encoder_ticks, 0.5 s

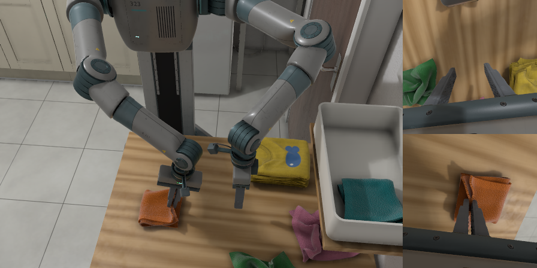R joints 89 -11 -120 57 102 -77 68, 649 78 47, -2 -22 -97, -3 -97 22, 6. L joints 102 39 -121 88 101 -67 -49, 669 289 129, 0 0 -100, -100 7 0, 67. Torso joints 725. Base. Camera 1388 198 1184, -68 -2 -74, -2 100 -1
3063,1923,679,2694,3207,1177,2818,6,3210,2487,669,3052,3193,1288,1491,67,725,0,0,2048

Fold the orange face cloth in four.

3037,1896,683,2644,3191,1162,2808,22,3209,2486,669,3052,3194,1288,1491,67,725,0,0,2048
